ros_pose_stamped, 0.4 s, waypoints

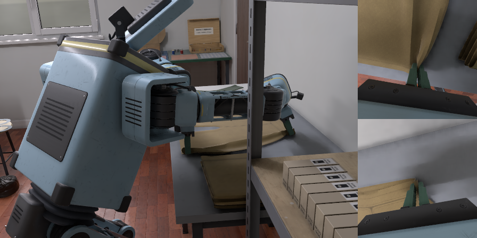R 715 -291 21, 30 -24 -92, -63 -77 0, 8. L 318 -97 22, -1 -1 -100, -65 -76 1, 5. Base. Camera -514 -950 570, 64 69 -34, 72 -69 -5
right_pose: {position: {x: 0.7154, y: -0.2906, z: 0.0208}, orientation: {x: 0.923, y: -0.331, z: 0.186, w: 0.064}}
right_gripper: {position: 0.0084}
left_pose: {position: {x: 0.3175, y: -0.0975, z: 0.0224}, orientation: {x: 0.937, y: -0.348, z: -0.001, w: 0.005}}
left_gripper: {position: 0.0049}
base: {forward: 0.0000, left: 0.0000, turn_left: 0.000}

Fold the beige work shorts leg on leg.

right_pose: {position: {x: 0.7161, y: -0.2848, z: 0.0403}, orientation: {x: 0.924, y: -0.325, z: 0.187, w: 0.073}}
right_gripper: {position: 0.0078}
left_pose: {position: {x: 0.3227, y: -0.0856, z: 0.0602}, orientation: {x: 0.941, y: -0.336, z: -0.009, w: 0.020}}
left_gripper: {position: 0.0068}
base: {forward: 0.0000, left: 0.0002, turn_left: 0.000}
